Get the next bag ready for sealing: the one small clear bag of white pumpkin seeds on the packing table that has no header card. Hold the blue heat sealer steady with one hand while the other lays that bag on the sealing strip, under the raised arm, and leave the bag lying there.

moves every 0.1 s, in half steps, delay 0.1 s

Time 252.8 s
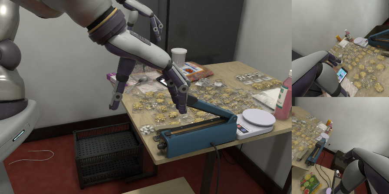C528 R500559351500600500600500510106t516488636i528615637m505616638r482616634 L498557477499600500400500490105t517512636i528385637m505384638r482384634

hold
Lm500501500
Lm500519500r501510502
Lm500542495r504541499
Lm500564476r506569479
Li500501500m500559461r505568459
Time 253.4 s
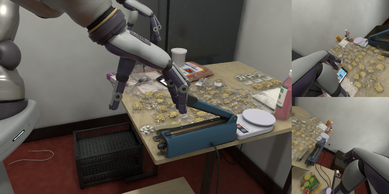C528 R500559351500600500600500510106t516488636i528615637m506616638r482616634 L498557477499600500400499490089t517512636i528385637m505427632r486426632

Lr503541463
hold
Lr500505490
Li500501500r500503492
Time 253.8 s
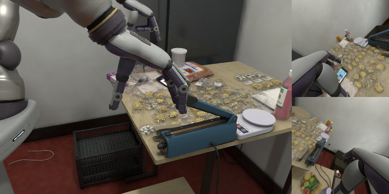C528 R500559351500600500600500510106t516488636i528615637m506616638r482616634 L498557477499600500400499490071t517512636i528386637m505463599r489467595

R498504501504502500500t500506501i499494501m500494500r501494500 L499504494497500499500t500494501i499509501
R495512504514502502500t500511501i499489501m500488500r501488500 L500510485493500499500t500489501i499514501
R492522506523504503500t500507501i499489500m500488500r501489500 L499518474487500499500t500488501i499514501
R493528508530508504500t500505500i500497500m500495500r500496500 L499524463482500499500t500488500i499512500
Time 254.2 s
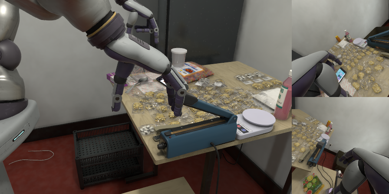C528 R499561352499600510600500508091t517497637i527605638m506605638r483606634 L498559473500600495400499490054t517502637i527399638m506463599r489469589

R489530509535510504500t500501500r500498500 L496528458479500498500t500488500i499511500
R489532514537512503500t500509501i500497501m500498500 L497530455477498497500t500489500i499509500
R490532516536514501500t500502500i500498500m500498500r500498500 L499530454477498497500t500495500i500504500
R490536518536514501500t500506501i500498500m500498500 L499532450479498498500t500496500i500502500
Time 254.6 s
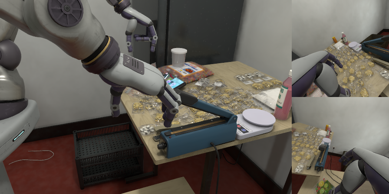C528 R496568356499593536600501500084t517502638i527602639m505603638r483604634 L497566463502598479401500489036t517490637i526410639m506463599r489469589

R489538518534516502500t500514500i500493500m500495500 L498532448479498498500t500501500
R489538520534518502500t500498500i500502500m500499500 L499534450479496498500t500494500i499508499m500501498r500501498
R491540524531520501500t500504500i500497500m500498500 L499536450480494500500t500499500i500501500m500500499r500501499
R494540525529522500500t500490499i500503499m500503500 L499534450482494499500t500494500i500505500m500500499
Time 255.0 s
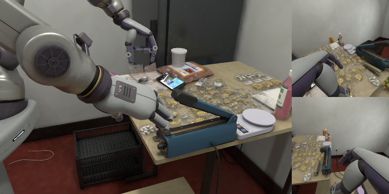C528 R495575362504582558599504487078t517506638i527601639m506600638r484603634 L497573452503594465401499487030t517486637i526415638m505464598r489470588

R494542527527524501500t500494499 L499536450482494499500t499500500i501496500m500500501r500500501
R496542526526526499500 L499538450485494500500t500501500
R499542527523530498500 L501540449487492499500t500502500
R501542526522532499500 L502540451487490501500
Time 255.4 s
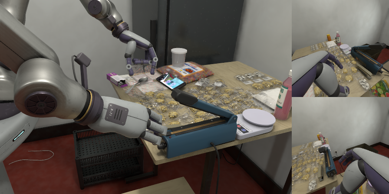C528 R495584368518569570595507469085t516501637i527602638m505603638r484603634 L497581441506589454402497482032t517487637i526411638m506464599r489470588

R503540527519532498500 L504540454490490502500
R507540525516532497500 L504542454492490501500
R512538526515532495500 L504542456492488501500
R513536525515534493500 L505546458495486502500
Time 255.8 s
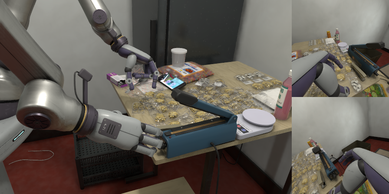C528 R497592373537558572585511448086t516500637i527602638m506603638r484603634 L498590431509586449404494474033t516487637i526411638m505464599r489470588

R513534523512534492500 L504548461497486503500
R512534521512534492500 L505550463497486503500
R512534521511534491500 L505552467499484503500
R513532523510534489500 L506554469502482504500
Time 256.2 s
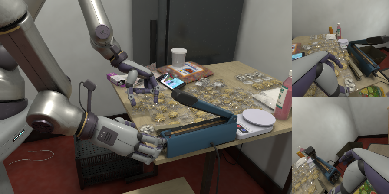C528 R500598377556550566571512431086t516500637i527602638m506603638r484603634 L499599424512585449407492465033t516487637i526411638m505464599r489470588

R507528521508532490500 L504550474503482503500
R502526519508528490500 L502546479503484503500
R500522515507522490500 L500536485503488503500
R499516512504514494500 L500526491503492503500
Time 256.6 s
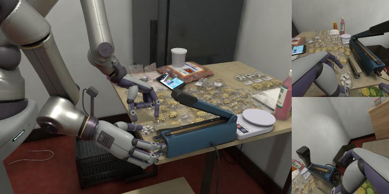C528 R502604381574540554554512417086t516500637i527602638m505603638r484603634 L500610419517587453413491452033t516487637i526411638m505464599r489470588

R497510508503508497500 L499514494503494501500
R499504503501504497500
L500502500
hold
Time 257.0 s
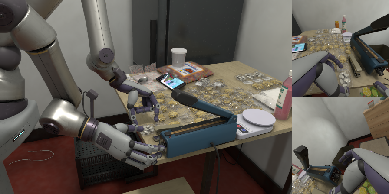C528 R502605382577538551551511415086t516500637i527602638m506603638r484603634 L500612418517587454414491450033t516487637i526411638m505464599r489470588

hold
L500502500
L501506497
L503510497
L503510497
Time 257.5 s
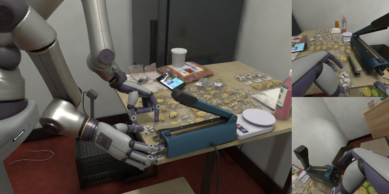C528 R502605382577538551551511415086t516500637i527602638m505603638r484603634 L500613418517587454414491450033t516487637i526411638m506464599r489470588

L502510499
L502510499
L501512497
L503510497
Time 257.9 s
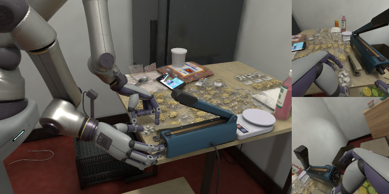C528 R502605382577538551551511415086t516500637i527602638m505603638r484603634 L501616417517587454414491450033t516487637i526411638m505464599r489470588

L501510497
L500510500
L500510500
L500510500
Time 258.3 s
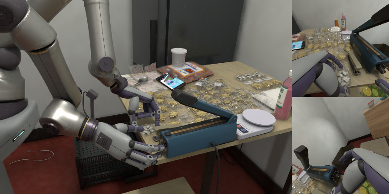C528 R502605382577538551551511415086t516500637i527602638m506603638r484603634 L501618417517587454414491450033t516487637i526411638m506464599r489470588

L500510500
L500500500
hold
hold
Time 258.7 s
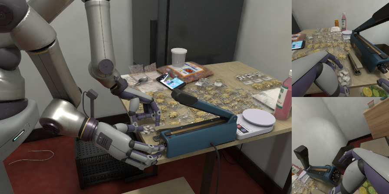C528 R502605382577538551551511415086t516500637i527602638m505603638r484603634 L501618417518587454414491450033t516487637i526411638m506464599r489470588

hold
hold
hold
R513504505 Lt500496500i500504500
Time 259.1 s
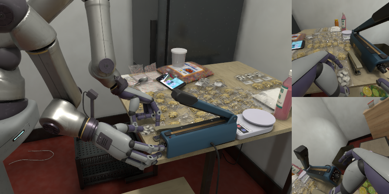C528 R502605382577538551551511415086t516500637i527602638m505603638r484603634 L501618417518587454414491450033t516487637i526411638m505464599r489470588

R527508507 Lt500491500i499509500
R536510512 L500500500t500488500i499512500
R539510513t500502500i500498500m500498500r500498500 Lt500489500i499512500
R539510513501500497500t500503500i500497500m500499500 Lt500490500i499512500
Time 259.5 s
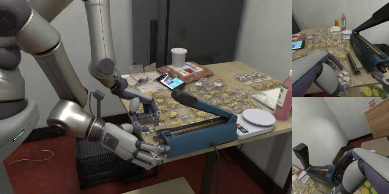C528 R507607383577538551551511415086t516500637i527602638m506603638r484603634 L501618417518587454414491450023t516480637i525417638m505464599r489470588

R536506512t500501500m500498500 Lt500500499i500503499
R529506511t500501500m500499500r500496500 L499500498501500502500t501493498i500508498m500501498r500500498
R520502506t500505501i500496501m500498500r501493500 Lt501487497i499514496m500502495r500502495
R511502504t500502500i500497500m500498500r500499500 Lt502484497i499516496m500502495
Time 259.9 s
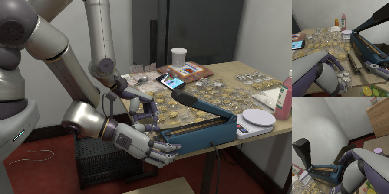C528 R515608386578537551551511415081t517502637i527599638m506601638r484599634 L501618417517587455414491450013t516475636i525425638m505464598r489470587

Rt500503500i500495500m500495500r500496500 Lm500502495r500501495
Rm500495500r500495500 Lt501491498m500502495r500501495
Rt500503500i500495500m500495500r500495500 Lm500502495r500501495
Rt500503500i500495500m500495500r500495500 Lt501493498i500507498m500502495r500501495
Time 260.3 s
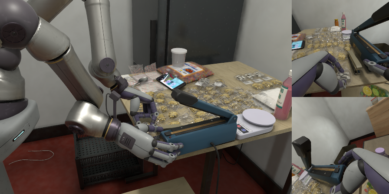C528 R516608386578537551551511415073t517506637i526594638m505596638r484594634 L501618417517588455414491450000t517466635i524433636m505467591r489472581

Rt500503500i500495500m500495500r500495500 Li499507499m500501495r500501495
Rt500503500i500495500m500495500 Lt501493499m500501495r500501495
Rt500503500i500495500m500495500r500501500 Li500507498m500501495r500500495
Rt500504500i500499500m500495500r500501500 Lt501493499i500508498m500501495r500500496
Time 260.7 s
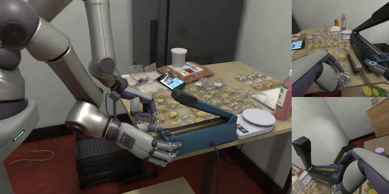C528 R516608386578537551551511415064t517509637i526589638m506591638r485591634 L501618417517588455414491450000t517464635i524435636m505469585r489473575

Ri500501500m500500499 Li500507498m500500496r500499497
Rt500504500i500501500m500501500 Lt501496499i500505499
Rt500504500 Lt501498500i500503500m500499497
Rt500504500 Lt500500501i500501500m500499500
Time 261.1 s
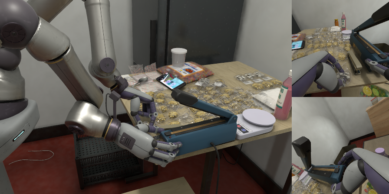C528 R516608386578537551551511415060t517514637i526589638m505591638r485592634 L501618417517588455414491450000t517462635i524436637m506469580r489472571

Rt500504500 Lt500500501i500501500m500499503r500500502
Rt500499500 Lm500499506r500499505
Rt500504499i500497499m500498499r500499500 Lt500499500m500499507r500499507
Rt500509499i500494500m500496499 Li500500501m500499507r500499507
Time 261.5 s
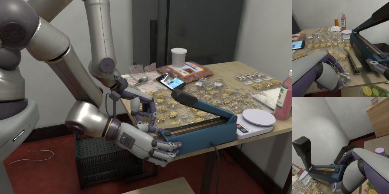C528 R516608386578537551551511415059t517515637i526590638m506591638r485592634 L501618417517588455414491450000t516464637i524436637m505467584r489472574

Rt501513498i499492499m500495499r500498500 Lm500499507r500500506
Lt500499500m500499506r500500505
Rt501513498i499492499m500494499r500497499 Li500501500m500499505r500499504
L500502500m500499504r500499503
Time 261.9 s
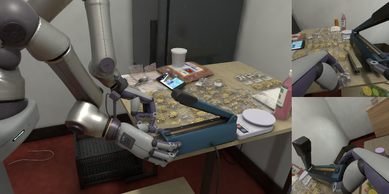C528 R516608386578537551551511415056t517517637i526588638m506590638r485592634 L501618417517588455414491450000t516465637i524435638m506467591r489471581

Lm500499503r500499503
hold
Lm500499502
Lr500500501
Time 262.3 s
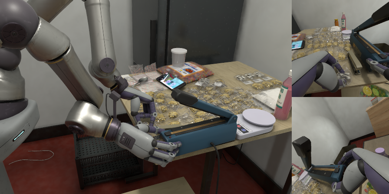C528 R516608386578537551551511415055t517517637i526588638m506590638r485591633 L501618417517588455414491450000t516465637i524436638m505465594r489470585

Lm500499502
hold
hold
L500496500501502497500t501495499i500504499m500500499
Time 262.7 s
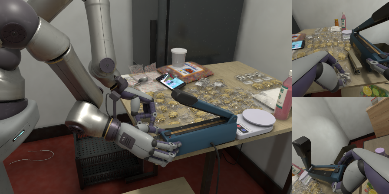C528 R516608386578537551551511415055t517517637i526588638m505590638r485591633 L501618417517588455414491450000t516465637i524436638m505465596r489470586

L500492500504504494500t501492498i500506498m500502495r500501495
L501486497506508493500
L500480496507510490500i499506498m500502495r500501495
L502472495509512487500m500502495r500501495
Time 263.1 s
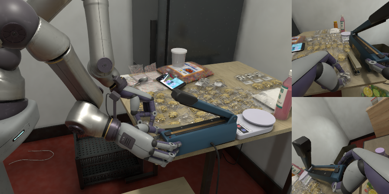C528 R516608386578537551551511415055t517517637i526588638m506590638r485591633 L501616417519588457412496453000t517463636i523437638m505466592r489471581

L505464496510514484500m500502495r500501495
L511452495511514480500m500501495r500501495
L521442493510510478500m500501495r500500496
L531442482505502482500m500501495r500500496
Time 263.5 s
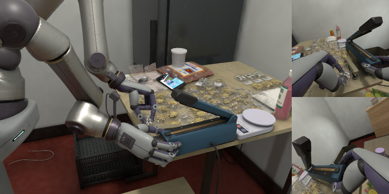C528 R516608386578537551551511415055t517517637i526588638m506590638r485591633 L503609416525589461408509461000t517462636i523438638m505467588r489472576

L541450470500494489500m500501495
L552462464496488495500
L558472458491482500500
L559486456487480506500
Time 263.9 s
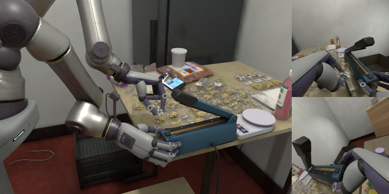C528 R516608386578537551551511415055t517517637i526588638m506590638r485591633 L513597409535586463411517457000t517462636i523438638m506468582r489472572

L557494457483482510500
L549504463483484512500
L540508473483488512500
L532508479484492509500
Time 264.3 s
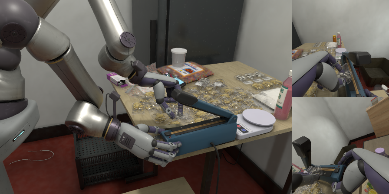C528 R516608386578537551551511415055t517517637i526588638m506590638r485591633 L525597400534584458417505444000t517462636i523438638m505468582r489472572

L527504481487494506500
L516510486
L508516494
L501514497
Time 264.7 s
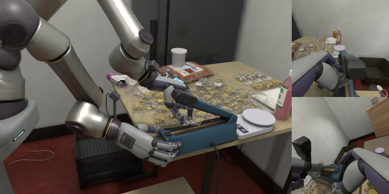C528 R516608386578537551551511415055t517517637i526588638m506590638r485591633 L529599397532582453419498441000t517462636i523438638m506468582r489472572

L500508500
L500504500
L500502500500498500500
hold
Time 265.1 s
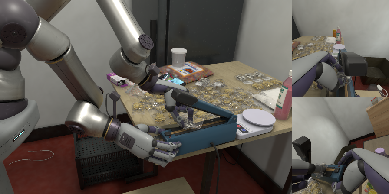C528 R516608386578537551551511415055t517517637i526588638m506590638r485591633 L530600396532582453419498441000t517462636i523438638m505468582r489472572

hold
hold
hold
hold
hold
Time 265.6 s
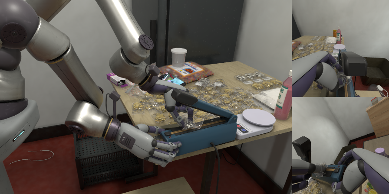C528 R516608386578537551551511415055t517517637i526588638m505590638r485591633 L530600396533582453420498440000t517462636i523438638m506468582r489472572

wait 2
Lt501497499i500502499m500500501r500500502
Lt500505500i501493500m500498508r500499508
Rt500513498r500498500 Lt500513501i501485501r500498510
Lt500515501i502484501m500496513r500498510
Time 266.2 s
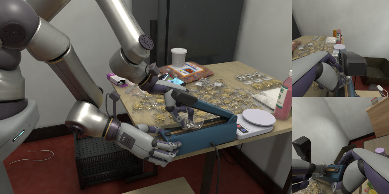C528 R516608386578537551551511415055t517517637i526588638m506590638r485591633 L530600396533582453420498440001t517467636i524431638m505467588r489471579

Lr500498509
Lm500498507
hold
hold
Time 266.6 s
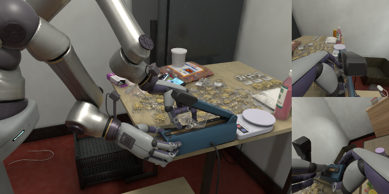C528 R516608386578537551551511415055t517517637i526588638m505590638r485591633 L530600396533582453420498440018t517477637i525420639m506464597r489469587

hold
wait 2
Lt500499500i500501500
L501498502t500504500i500496500
L497494503
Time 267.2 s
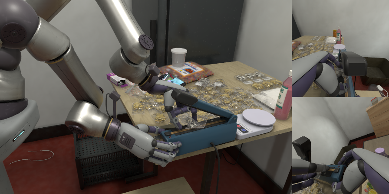C528 R516608386578537551551511415055t517517637i526588638m506590638r485591633 L530600396533582453420498440018t517477637i525420639m505464598r489469588

L494488507t500504500
L493482510499500498500
L491478515
L486474522t500499500i500501500
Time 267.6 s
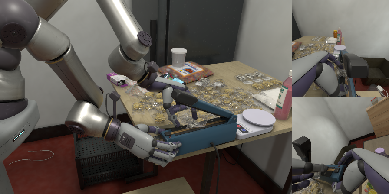C528 R516608386578537551551511415055t517517637i526588638m506590638r485591633 L528597398533582453420498440024t516481637i525416639m505464598r489469588

L476466535500498500500t500505500i500496500
Rt500512499 L463458550t500510500i501490500
Rt500506500i500497500m500498500r500499500 L455456560500498500500t500513500i501488500
Rt500499500i500501500m500501500r500501500 L450462564503498501500t500509500
